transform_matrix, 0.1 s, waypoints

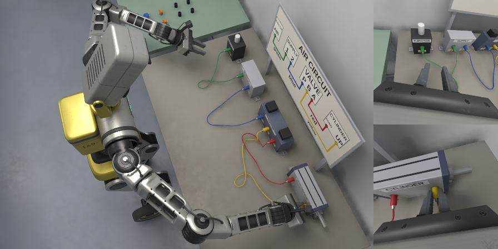R 613 -515 56, 71 2 -71, 3 -100 0, 14. L 487 255 138, 75 -27 -60, -33 -94 0, 30. Base. Camera 167 -595 1364, 10 39 -91, 95 -32 -4
right matrix: 0.706 0.027 0.708 0.613 0.017 -1.000 0.022 -0.515 0.708 -0.003 -0.706 0.056; gripper: 0.014
left matrix: 0.565 -0.334 0.754 0.487 -0.199 -0.942 -0.269 0.255 0.801 0.002 -0.599 0.138; gripper: 0.030
base: 0.000 0.000 0.000

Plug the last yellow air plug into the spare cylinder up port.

right matrix: 0.701 0.027 0.712 0.627 0.019 -1.000 0.019 -0.514 0.713 0.000 -0.701 0.056; gripper: 0.000
left matrix: 0.567 -0.324 0.757 0.487 -0.190 -0.946 -0.262 0.255 0.801 0.005 -0.598 0.139
base: -0.001 0.000 -0.001
